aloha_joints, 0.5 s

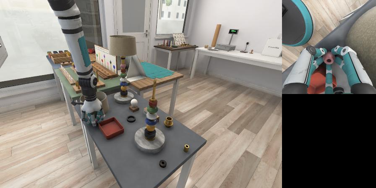R joints -46 77 92 1 11 46, 387 341 18, 0 0 -100, 100 -2 0, 33, tips 0 -24 147, 23 -7 147, 14 20 147, -14 20 147, -24 -8 147. Torso joints 850. Base. Camera 241 -292 528, 53 71 -48, 81 -58 4
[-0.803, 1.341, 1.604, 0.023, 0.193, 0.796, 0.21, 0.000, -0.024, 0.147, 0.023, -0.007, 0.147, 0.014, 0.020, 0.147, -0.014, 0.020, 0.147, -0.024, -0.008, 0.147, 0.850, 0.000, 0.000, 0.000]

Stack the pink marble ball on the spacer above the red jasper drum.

[-0.803, 1.341, 1.605, 0.023, 0.193, 0.796, 0.09, 0.000, -0.015, 0.142, 0.008, -0.002, 0.140, 0.006, 0.008, 0.140, -0.006, 0.008, 0.140, -0.011, -0.003, 0.140, 0.850, 0.000, 0.000, 0.000]
